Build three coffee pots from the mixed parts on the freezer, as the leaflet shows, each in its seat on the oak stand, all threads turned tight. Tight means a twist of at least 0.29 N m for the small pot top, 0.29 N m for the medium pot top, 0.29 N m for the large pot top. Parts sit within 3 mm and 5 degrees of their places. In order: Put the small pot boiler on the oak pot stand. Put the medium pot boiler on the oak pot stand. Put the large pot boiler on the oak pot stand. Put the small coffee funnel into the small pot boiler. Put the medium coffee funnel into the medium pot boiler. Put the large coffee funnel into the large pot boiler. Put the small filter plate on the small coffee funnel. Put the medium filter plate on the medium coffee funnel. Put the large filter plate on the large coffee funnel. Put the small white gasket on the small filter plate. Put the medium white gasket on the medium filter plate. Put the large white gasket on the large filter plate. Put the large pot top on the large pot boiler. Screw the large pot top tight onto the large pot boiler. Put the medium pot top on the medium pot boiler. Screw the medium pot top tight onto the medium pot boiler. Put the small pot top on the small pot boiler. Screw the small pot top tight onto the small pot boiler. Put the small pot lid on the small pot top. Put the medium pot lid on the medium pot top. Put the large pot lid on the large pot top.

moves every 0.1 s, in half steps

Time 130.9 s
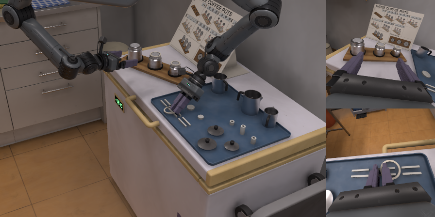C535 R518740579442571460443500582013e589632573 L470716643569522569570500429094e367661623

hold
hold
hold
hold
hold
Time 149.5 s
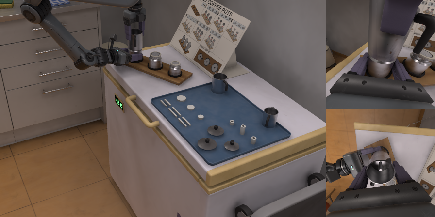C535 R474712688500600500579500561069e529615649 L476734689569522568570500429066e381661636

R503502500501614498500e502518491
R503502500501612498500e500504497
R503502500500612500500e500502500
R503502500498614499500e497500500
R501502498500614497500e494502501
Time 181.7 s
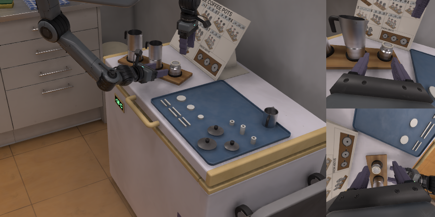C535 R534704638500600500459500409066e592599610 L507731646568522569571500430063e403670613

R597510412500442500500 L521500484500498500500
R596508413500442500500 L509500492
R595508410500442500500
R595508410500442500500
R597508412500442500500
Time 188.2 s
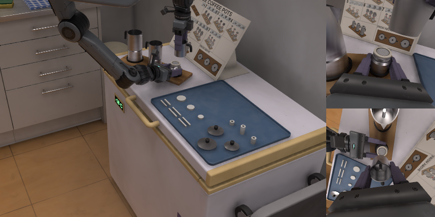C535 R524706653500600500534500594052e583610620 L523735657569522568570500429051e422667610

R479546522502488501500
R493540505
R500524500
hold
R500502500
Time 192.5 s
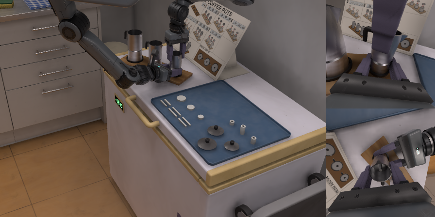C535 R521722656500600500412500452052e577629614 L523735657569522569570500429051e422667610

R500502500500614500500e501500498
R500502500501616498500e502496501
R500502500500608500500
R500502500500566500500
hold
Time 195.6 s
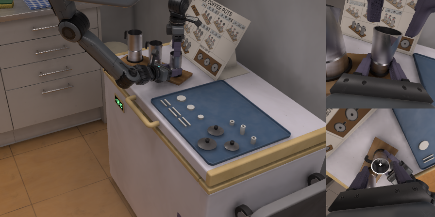C535 R521714655500600500518500402068e579612623 L523735657569522568570500429051e422667610

R502498501500388500500
R500500500500386500500
R500500500500386500500
R500500500500386500500
R500500500500386500500
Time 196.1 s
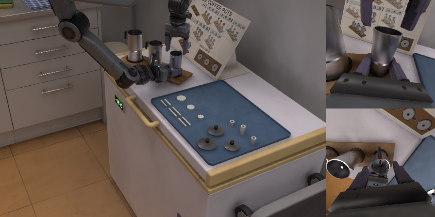C535 R521714655500600500596500472068e578607627 L523735657569522568570500429051e422667610

R500500500500388500500e492476516
R500500500500388500500
R500500500500386500500
R500500500500386500500e490470518
R500500500500386500500
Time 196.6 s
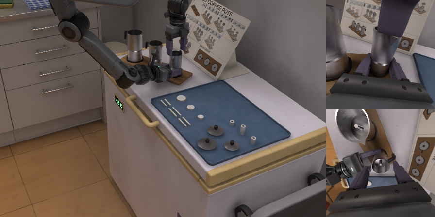C535 R521714655501600500577500564068e575600632 L523735657569522568570500429051e422667610

R500498500499386502500e491484511
R501500498499388502500e497494503
R500504500500394500500e497498503
R500516500500406500500
R500528500500426500500
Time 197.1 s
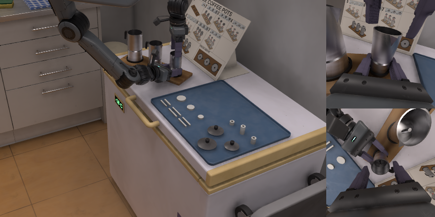C535 R521716655500600500474500597068e573598634 L523735657569522568570500429051e422667610

R500530500500450500500
R500526500500472500500
R500518500500488500500
R500510500500498500473
hold
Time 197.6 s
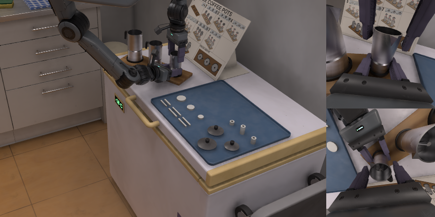C535 R521722656501600500450501587068e570600636 L523735657569522568570500429051e422667610

hold
hold
hold
hold
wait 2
R500502500500546500500
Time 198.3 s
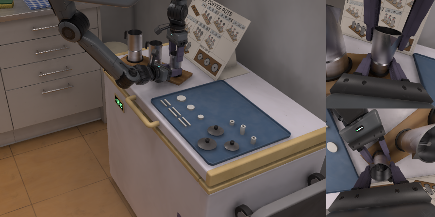C535 R521722655501600500450501587053e570600636 L523735657569522568570500429051e422667610

R500502500500590500500
R500504500502604501500
R500504500502608501500
R500504500500608500500
R500502500500606500500
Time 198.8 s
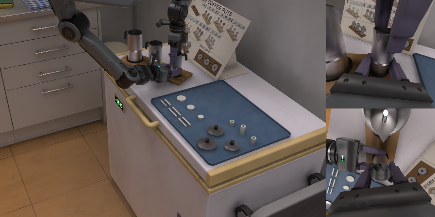C535 R521722655500600500533500594053e574608630 L523735657569522568570500429051e422667610

R500504500500606500500
R500504500500608500500
R500502500500608500500e507522482
R500502500500606500500
R500502500500606500500
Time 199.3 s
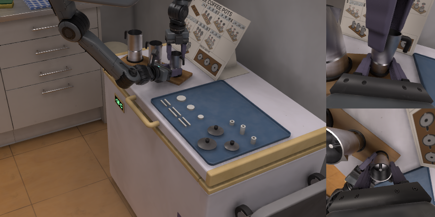C535 R521722655500600499598500520053e577615625 L523735657569522568570500429051e422667610

R500502500500606500500
R500502500500606500500
R500502500500606500500e502520486
R500502500500606500500
R500502500500606500500
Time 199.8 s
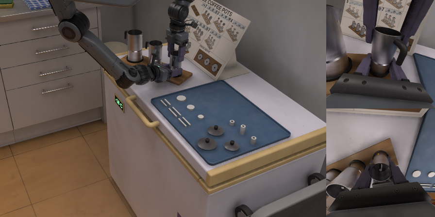C535 R521722655499600500561500420053e578621620 L523735657570522568570500429051e422667610

R500502500500608500500
R500502500500608500500 L500500500500500500500
R500502500500606500500e499516489
R500502500500606500500
R500502503500606500500
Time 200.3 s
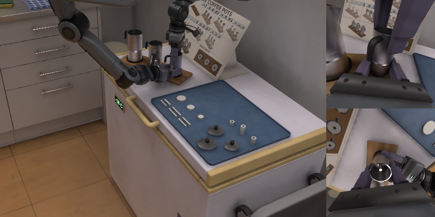C535 R521722655500600500473500404053e577626616 L523735657570522568570500428051e422667611

R499502502500604500500
R500502500500584500500
R500502500500562500500
R500502500500544500500
R500502500500532500500
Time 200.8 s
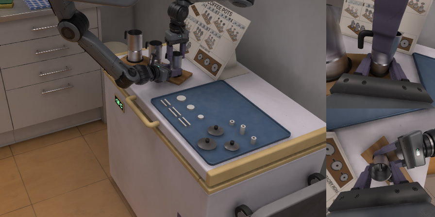C535 R521722655500600500412500453053e576631613 L523735657571522567569500428051e421667611

R500502500500520500500
R500502500
hold
hold
R500502500500508500500
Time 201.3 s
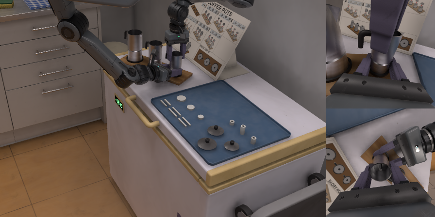C535 R521722656500600500408500460053e576631613 L523735657571522567569500427051e421667611

R500502500500514500500
R500502500500514500500
R500502500500510500500
hold
hold
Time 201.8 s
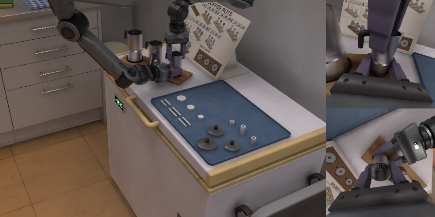C535 R521722656500600500406500466053e576631612 L523735657571522567569500428051e421667611

R500502500500520500500e503490505
R500502500500534500500e505484509
R501502498500534500500
R500502500502530501500
R500502500500524500500
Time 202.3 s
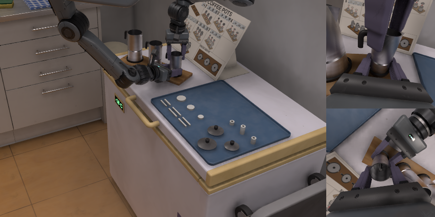C535 R521722655500600500401500489052e577630613 L523735657571522567569500427051e421667611

R500502500500520500500
hold
hold
R500502500500506500513 L500498500500494500513
hold
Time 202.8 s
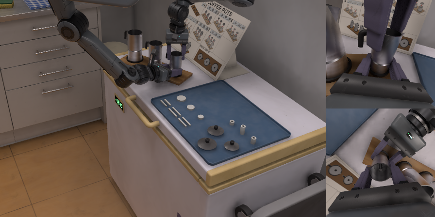C535 R521722655500600500400500495052e577630613 L523735657571522567568500427051e421667611

hold
hold
hold
hold
R499496502e502492507 L496500499
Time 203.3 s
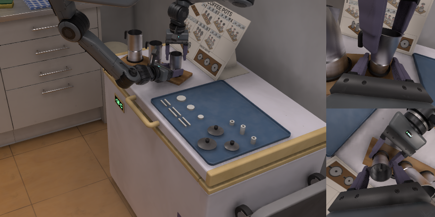C535 R521722655500600500400500497065e577630613 L523735657570522568570500429064e422667610

R500474500e507472516 L482496485
R500448500e515450526 L466492469
R498424499e520428532 L452486458
R505410491e524414528 L443482453
R518422460e536412504 L437478460
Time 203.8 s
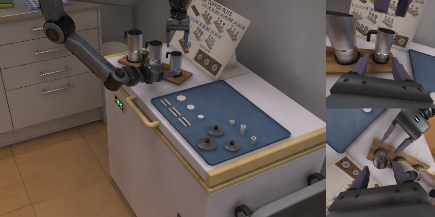C535 R522704654500600501400500497065e581615619 L511731647569523568570500429064e408670610

R530448423498498499470e546426476 L432476472500500500530
R539482397e552458444 L428474484
R542508387500498500500e552490416 L424472494501498498500
R545518384499496502500e549498400 L423470499
R545518384 L424470497
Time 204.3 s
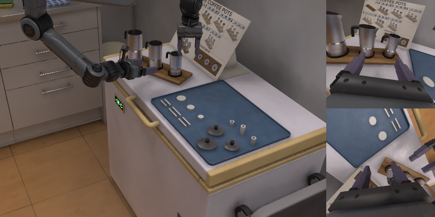C535 R532702628500600500400500495059e595605602 L492725643569523569571500429085e386669614

R543518385500498500500 L425470500500498500500
R543520385 L428472500
R546520382500498500500 L436474499
R546518385 L446478499501498498500
R546516385500498500500 L462486499
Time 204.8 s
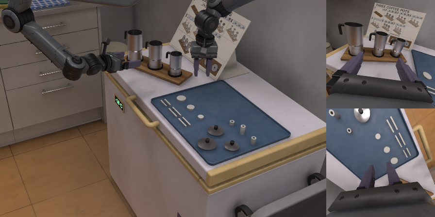C535 R546708592500600500400500493035e602598564 L472717643568523570572500430094e368663617

R546518385500496500500 L477492499
R546518385 L490496499
R545518387 L497498500
R545518387500496500500e479440446
R545518387e488454480
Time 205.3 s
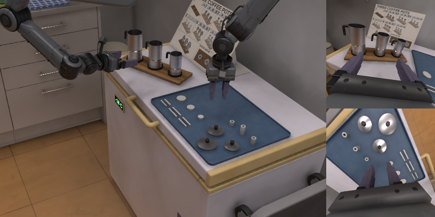C535 R557713563500600500400500491035e597581538 L470716643568523570572500430094e365662617

R545518387503498500500e497466500
R545520389503498500500e504486514
R541530401e512514526
R531542419500498500500e516544534
R518552450
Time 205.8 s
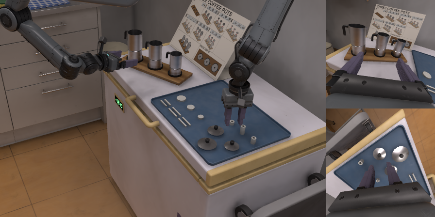C535 R569722533500600500401500488035e599581542 L470716643568522570572500430094e365662617

R508554475
R504542493
R501526498
R500512500
R500504500
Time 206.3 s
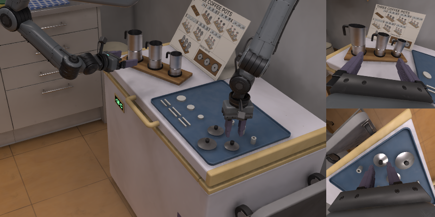C535 R570730531500600500401500488035e600592545 L470716643568522570572500430094e365662617

hold
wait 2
R500518500
R500536500
R497540500
R500532500
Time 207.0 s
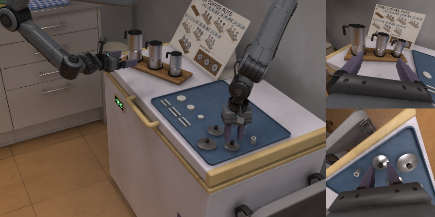C535 R570736531500600500401500488035e599598547 L470716643568523570572500430094e365662617

R501522498
R500514500
R500508500
hold
R500500500
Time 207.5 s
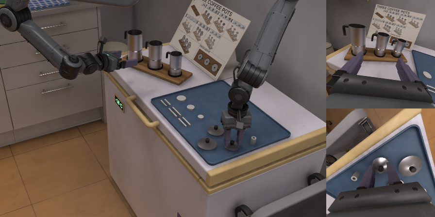C535 R570740531500600500401500488035e599602548 L470716643568522570572500430094e365662617

R500500500500500500472
hold
hold
hold
hold
hold
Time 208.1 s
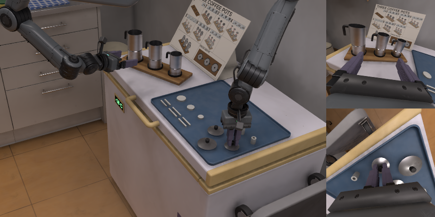C535 R570740531500600500401500488014e599602548 L470716643568522570572500430094e365662617

hold
hold
R497476503
R495450509
R489434535500498500500
R476432566500494500500
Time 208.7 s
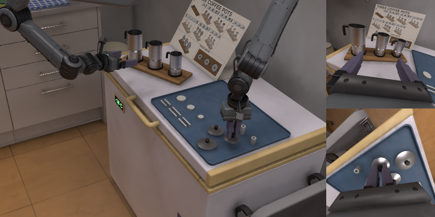C535 R568730534500600500401500488014e600592546 L470716643568522570572500430094e365662617

R464446593500494500500
R456462606499494502500
R454468615499494502500
R455468616500492500500
R455470613500492500500
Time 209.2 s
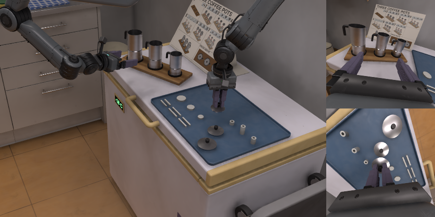C535 R557718563500600500402500481014e600586546 L470716643568522570572500430094e365662617

R453470612500494500500
R455470613500494500500
R456470612499492502500
R456468612499492502500
R458468613498494499500
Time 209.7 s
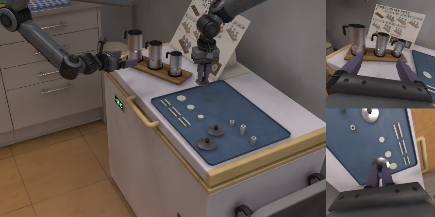C535 R544710595499600501403499475014e601602560 L470716643568522570572500431094e365662617

R456470612498494499500
R456470612498492499500e476558626
R455470613498492499500e472526640
R455470613498494499500e468490648
R455468613498494499500e465462642
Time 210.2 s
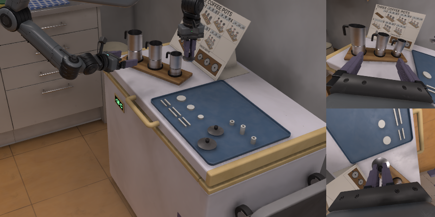C535 R532701627500600500405500468014e595612596 L470716643568522570572500431094e365662617

R456470612500492500500e455448629
R457478608500492500500e448442616
R463492597500494500500e445446597
R475518568e459478559
R486540535e475510526
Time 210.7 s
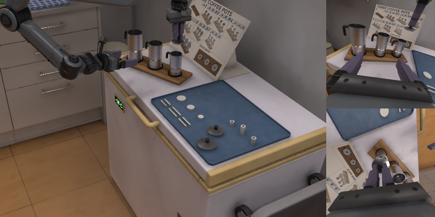C535 R522698654501600500407500463014e582600625 L470716643568522570572500431094e365662617

R494540511
R499526502502498501500
R500512500
R500504500500500500500
hold
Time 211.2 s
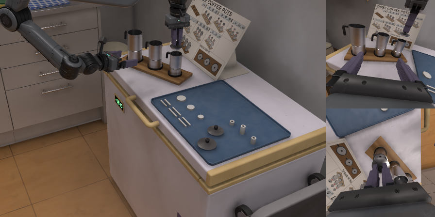C535 R521704656500600500407500462014e580603626 L470716643568522570572500430094e365662617

hold
hold
R501516498
R503530497
R503532497
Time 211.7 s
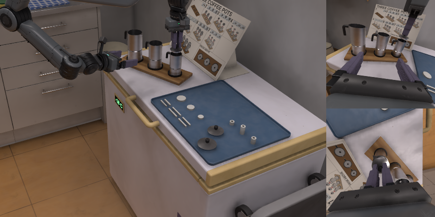C535 R521709655500600500407500462014e579605626 L470716643568523570572500430094e365662617

R503528500
R500520500
R498514499
R500506500500502500500
hold
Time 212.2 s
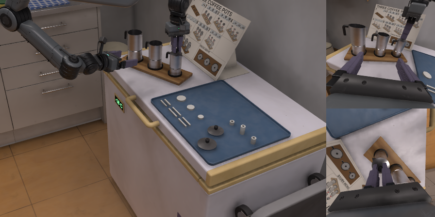C535 R521713655500600500407500463014e579608626 L470716643568522570572500430094e365662617

R500500500
hold
R500500500500500500519
hold
hold
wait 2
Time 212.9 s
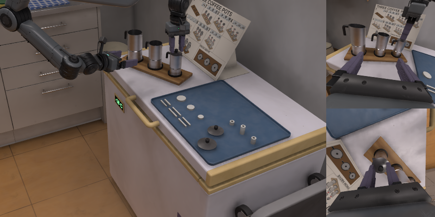C535 R521713655500600500407500463033e579608626 L470716643568522570572500430094e365662617

hold
R500496500
R500476497
R505456488
R519456456500500500503
R529468418e548476449
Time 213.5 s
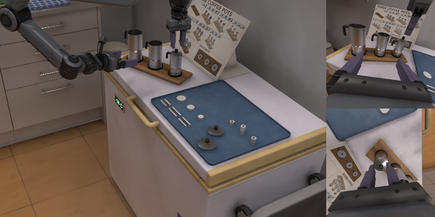C535 R523705651500600500407500463033e583604622 L470716643568522570572500430094e365662617

R537490393
R541512385
R540522383
R540522383
R540522383e539498387
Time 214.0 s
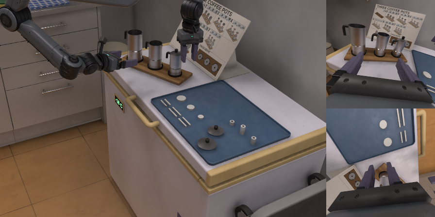C535 R534707619500600500407500463036e597604598 L470716643568523570572500430094e365662617

R540520383e534486378
R540520383
R540522383
R540522383
R542520384
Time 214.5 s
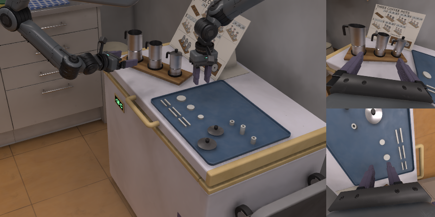C535 R545713586500600499407500463036e602597560 L470716643568523570572500430094e365662617

R542520384
R541522386e485446428 Le499500502
R537528396e494468469
R537540406e500494497
R523548438
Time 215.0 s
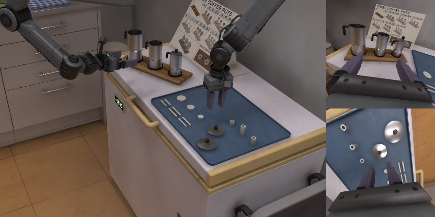C535 R556721556500600499407500463036e600587544 L470716643568523570572500430094e365662618

R507550472
R501542493
R500528497
R500512500
hold
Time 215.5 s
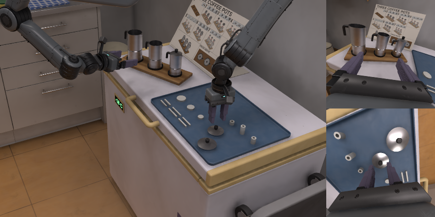C535 R557730552500600500407500463036e600596549 L470716643568523570572500430094e365662618

hold
R500500500
hold
hold
R500518500
R500536500
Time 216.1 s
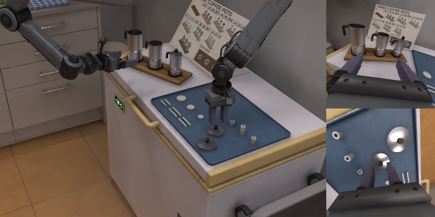C535 R557733553500600500407500463036e600597550 L470716643568522570572500430094e365662618

R499536502
R500530500e495530506
R501522498501498498500
R500514497
R500508503
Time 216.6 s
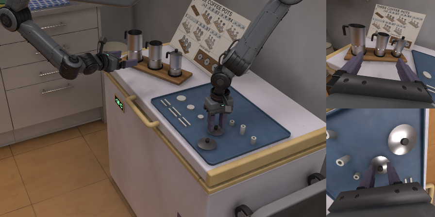C535 R557740552500600500407500462036e599605552 L470716643568523570572500430094e365662618

R502502501
hold
R500500500500500500471
R500500500
hold
hold
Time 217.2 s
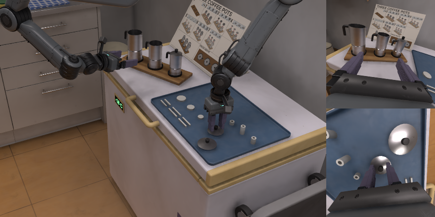C535 R557740553500600500407501462032e599605552 L470716643568522570572500430094e365662618

hold
hold
hold
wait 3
R497476503
R495450509
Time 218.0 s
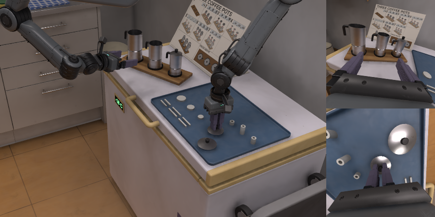C535 R557739553500600500407501462014e600603552 L470716643568522570572500430094e365662618

R485436534
R469432563
R454444589499498502500
R448458603
R445464607500498500500
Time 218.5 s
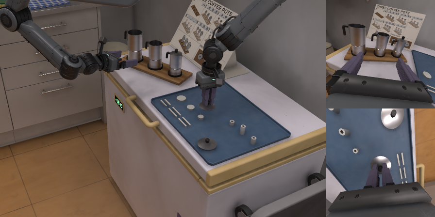C535 R548722572500600500408500462014e601596551 L470716643568522570572500430094e365662618

R445464607500496500500
R446464609
R449464608500498500500e490566609
R447466607500496500500e479560631
R447466607
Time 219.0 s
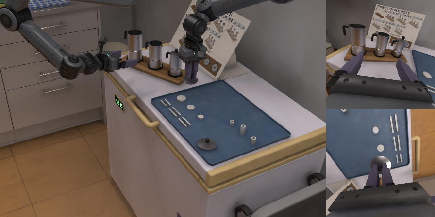C535 R533711602499600501409500459014e599612576 L470716643568522570572500431094e365662617

R447464607497498500500e459534640
R445464607497498500500e451500652
R445464607498498499500e448464657
R447464607498496499500e441436646
R449464606e436428624
